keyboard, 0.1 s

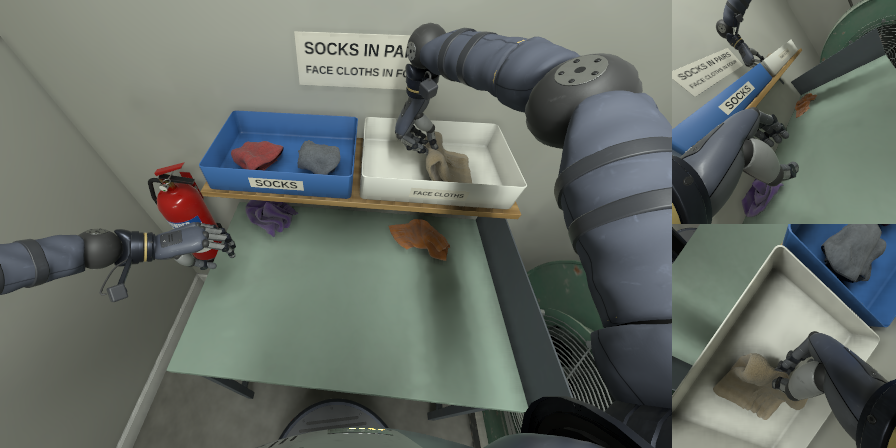R 224 411 562, 67 74 -9, -73 68 10, 3, tips 15 32 125, 21 49 125, 7 50 125, -12 47 122, -27 49 109. L -272 555 336, 39 91 17, -83 42 -37, 40, tips 15 -19 124, 21 -74 125, 4 -75 125, -13 -75 122, -28 -77 109. Base. Head -6 52. Camera 1617, 0 78 62, 100 0 0

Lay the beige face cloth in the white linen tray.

R> a5 f4 w1 x3
